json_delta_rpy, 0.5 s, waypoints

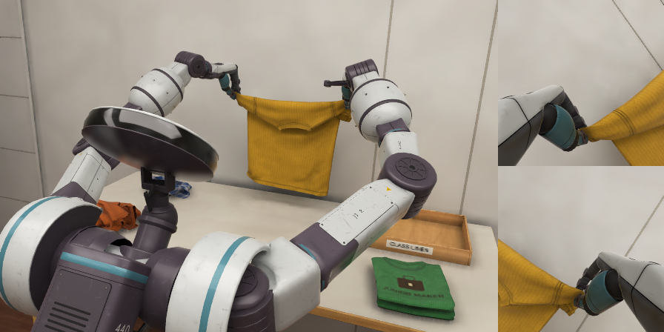R 1093 -172 1242, 56 14 -82, 79 19 58, 0, tips 23 48 153, 31 69 155, 6 62 155. L 1096 263 1242, 56 -14 -82, -79 21 -58, 0, tips 20 -44 154, 28 -63 155, 5 -62 155. Base. Camera -482 -473 1487, 88 37 -30, 40 -92 3

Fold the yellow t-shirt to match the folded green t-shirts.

{"right": {"position": {"x": -2.6, "y": 0.0, "z": 1.6}, "thumb": {"thumb_x": 1.0, "thumb_y": 21.7, "thumb_z": -8.4}, "index": {"index_x": -1.4, "index_y": -15.0, "index_z": -6.0}, "middle": {"middle_x": 0.4, "middle_y": -6.5, "middle_z": -3.3}}, "left": {"position": {"x": -1.4, "y": 0.1, "z": 2.4}, "thumb": {"thumb_x": 3.6, "thumb_y": -26.6, "thumb_z": -9.0}, "index": {"index_x": 1.0, "index_y": 16.8, "index_z": -6.3}, "middle": {"middle_x": 1.7, "middle_y": 8.4, "middle_z": -4.2}}, "base": {"forward": 0.1, "left": 0.0, "turn_left": 0.0}}
